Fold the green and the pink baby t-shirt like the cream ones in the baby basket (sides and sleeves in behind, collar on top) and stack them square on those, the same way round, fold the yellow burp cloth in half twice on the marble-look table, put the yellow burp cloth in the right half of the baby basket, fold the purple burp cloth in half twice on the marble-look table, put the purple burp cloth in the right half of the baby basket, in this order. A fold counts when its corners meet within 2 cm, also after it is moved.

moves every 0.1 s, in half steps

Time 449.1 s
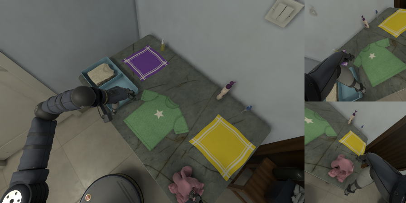C563 R531670216500600500575500566096t515488623i521606624m504606625r487607622l472604602e542647129 L466646316500600500425500434096t515512623i521394624m504394625r487393622l472396602e380642306

hold
B500500503
B501500511
B502500522
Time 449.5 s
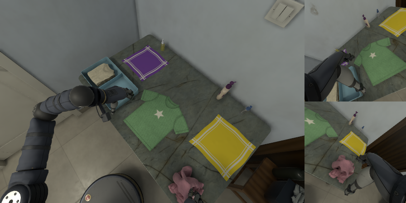C563 R531670219500600500574500567096t515488623i521606624m504606625r487607622l472604602e543647131 L463646317500600500426500433096t515512623i521394624m504394625r487393622l472396602e379642306

L499500502 B503500533
R497500503 L497500503 B503500543
L496500502 B504500552
B505500560
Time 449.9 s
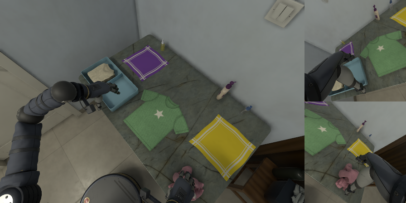C563 R523670237500600500564500577096t515488623i521606624m504606625r487607622l472604602e548647149 L443646324500600500436500423096t515512623i521394624m504394625r487393622l472396602e363642302

R499500502 B506500566
B506500571
B506500574
B506500577
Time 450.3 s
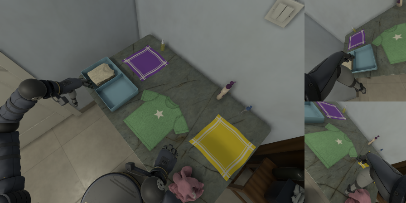C563 R508670262500600500545500589096t515488623i521606624m504606625r487607622l472604602e551647181 L410646330500600500455500411096t515512623i521394624m504394625r487393622l472396602e337642291

B507501578
R500498500 L498500499 B507500577
B506500574
B505500570
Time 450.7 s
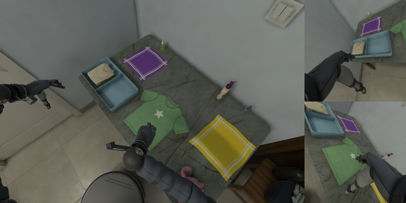C563 R485670285500600500523500597096t515488623i521606624m504606625r487607622l472604602e547647216 L375646327500600500477500403096t515512623i521394624m504394625r487393622l472396602e313642272

B505500565
B505500558
B505500550
B504500541
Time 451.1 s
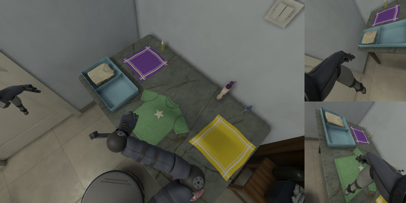C563 R466670297500600500506500600096t515488623i521606624m504606625r487607622l472604602e537647242 L350646320500600500494500400096t515512623i521394624m504394625r487393622l472396602e297642254

R501500498 L503498500 B503500531
R503500497 L503498500 B502500520
B501500509
R504500498 L504500501
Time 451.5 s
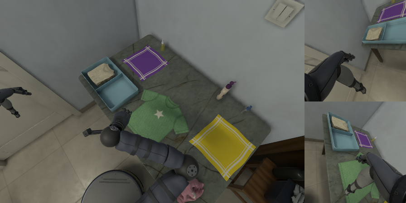C563 R460670300500600500501500600096t515488623i521606624m504606625r487607622l472604602e533647251 L343646318500600500499500400096t515512623i521394624m504394625r487393622l472396602e293642247

R503500500
hold
hold
hold
B505500502
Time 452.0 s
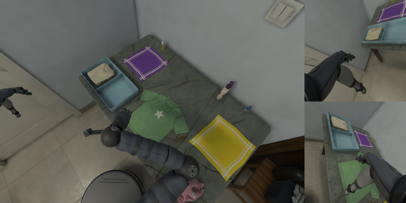C563 R460670300500600500501500600096t515488623i521606624m504606625r487607622l472604602e533647250 L343646318500600500499500400096t515512623i521394624m504394625r487393622l472396602e293642248

B515500506
B529500511
B541501517
B550501521
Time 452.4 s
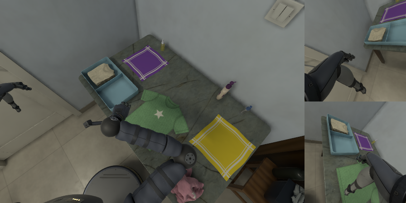C563 R457670313500600500498500600096t515488623i521606624m504606625r487607622l472604602e531647265 L339646327500600500502500400096t515512623i521394624m504394625r487393622l472396602e291642256

B557501521
B560501521
L500500500 B559501522
B555501521
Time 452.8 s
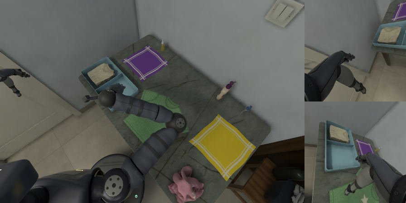C563 R448670342500600500492500600096t515488623i521606624m504606625r487607622l472604602e525647298 L329646348500600500509500400096t515512623i521394624m504394625r487393622l472396602e286642273

B548501518
L500498497 B538501514
B526501509
B513500503
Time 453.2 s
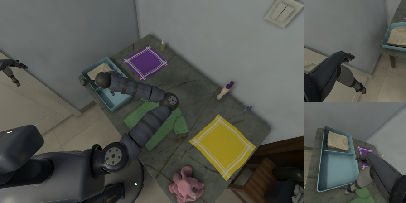C563 R440670361500600499487501599096t515488623i521606624m504606625r487607622l472604602e519647321 L321647362500600500513500401096t515512623i521394624m504394625r487393622l472396602e281642284

B503500496
B499500488
B500500478
L503500503 B502500469
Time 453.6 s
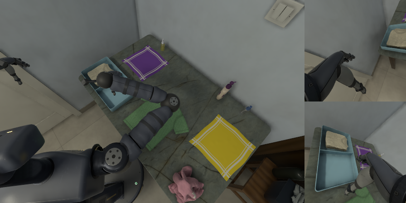C563 R444669359500600500490500599096t515488623i521606624m504606625r487607622l472604602e521647318 L325646364500600500510500401096t515512623i521394624m504394625r487393622l472396602e283642289

R503502503 B503500460
L503500503 B503500452
B502500445
B503500439
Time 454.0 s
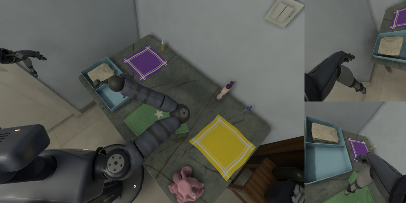C563 R461670355500600500504500600096t515488623i521606624m504606625r487607622l472604602e532647303 L345646377500600500496500400096t515512623i521394624m504394625r487393622l472396602e292642309

R503500500 L503500500 B504500433
B504500428
B504500424
B504500422
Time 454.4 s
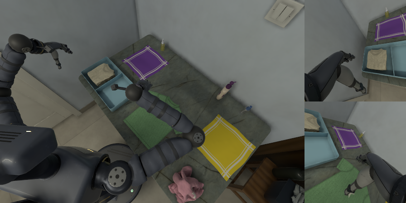C563 R487670343500600500526500597096t515488623i521606624m504606625r487607622l472604602e544647276 L378646390500600500474500403096t515512623i521394624m504394625r487393622l472396602e311642335

B504500421
B504500421
B504500422
B504500424
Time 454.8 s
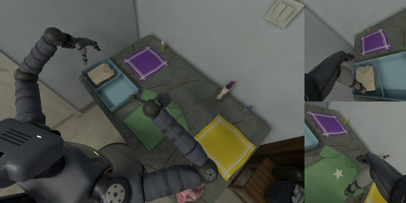C563 R511670323500600500549500587096t515488623i521606624m504606625r487607622l472604602e550647244 L416646395500600500451500413096t515512623i521394624m504394625r487393622l472396602e338642358

B504500428
B503500433
B503500439
B503500446
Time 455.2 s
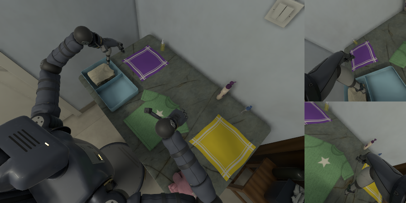C563 R527670302500600500566500575096t515488623i521606624m504606625r487607622l472604602e549647217 L449646392500600500434500425096t515512623i521394624m504394625r487393622l472396602e366642372

L497500500 B503500454
R499500502 B502500463
B501500472
L497498500 B501500481
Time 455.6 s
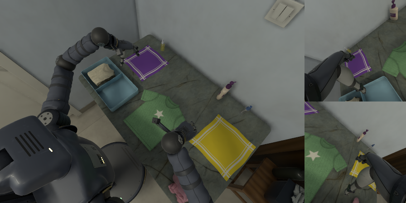C563 R534670289500600500574500567096t515488623i521606624m504606625r487607622l472604602e546647201 L468646387500600500426500433096t515512623i521394624m504394625r487393622l472396602e382642377

R497498500 B501500490
R497500503 L496500502
hold
hold
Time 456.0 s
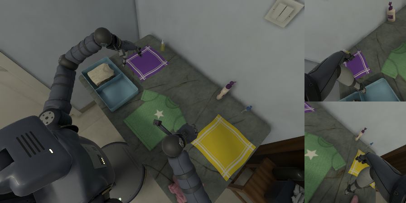C563 R535670287500600500575500566096t515488623i521606624m504606625r487607622l472604602e546647199 L470646387500600500425500434096t515512623i521394624m504394625r487393622l472396602e384642378

hold
hold
hold
hold
hold
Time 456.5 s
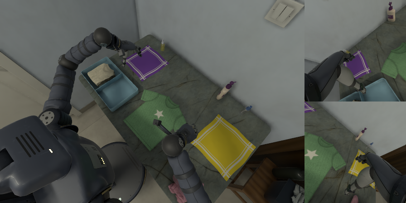C563 R535670287500600500575500566096t515488623i521606624m504606625r487607622l472604602e546647200 L470646387500600500425500434096t515512623i521394624m504394625r487393622l472396602e384642378

hold
R500502500e500494497 Le494494500
Re500490494 L500502500
Re500488494 Le487486500
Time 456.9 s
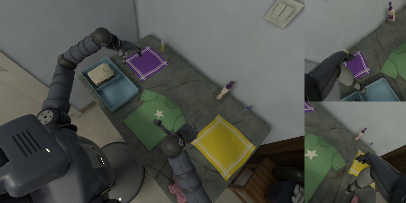C563 R535670287500600500575500566096t515488623i521606624m504606625r487607622l472604602e546646199 L470647386500600500424500434096t515512623i521394624m504394625r487393622l472396602e383641378

Re500488494 Le489484501
Re498484493 Le488482498
Re498482493 Le487482500
Re498480493 Le486478498
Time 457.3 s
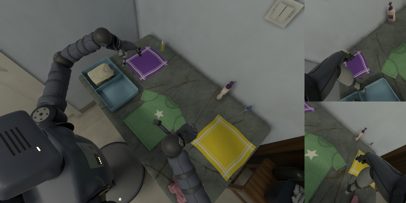C563 R535670287500600500575500566096t515488623i521606624m504606625r487607622l472604602e545642198 L470647387500600500425500434096t515512623i521394624m504394625r487393622l472396602e381637377

Re498480493 Le486478498
Re498480493 Le488478498
Re498484493 Le490482497
Re497482495 Le488480498
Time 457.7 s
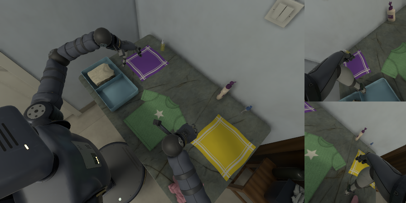C563 R535670287500600500575500566096t515488623i521606624m504606625r487607622l472604602e545638196 L470646387500600500425500434096t515512623i521394624m504394625r487393622l472396602e378632377

Re497478495 Le487476497
Re497476495 Le487474497
Re497476495 Le487472497
Re497478495 Le490474497
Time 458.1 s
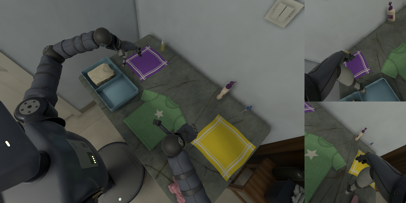C563 R535670287500600500575500566096t515488623i521606624m504606625r487607622l472604602e544633195 L470646387500600500425500434096t515512623i521394624m504394625r487393622l472396602e376626376

Re497478495 Le490474497
Re497478495 Le490474497
Re495478496 L500498500e490472497
R500498500e497480497 Le493476496
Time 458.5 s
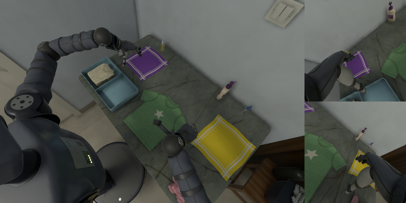C563 R535670287500600500575500566096t515488623i521606624m504606625r487607622l472604602e543628194 L470646387500600500425500434096t515512623i521394624m504394625r487393622l472396602e374620376

Re498484499
hold
Re498496499 L500498500e498494499
hold
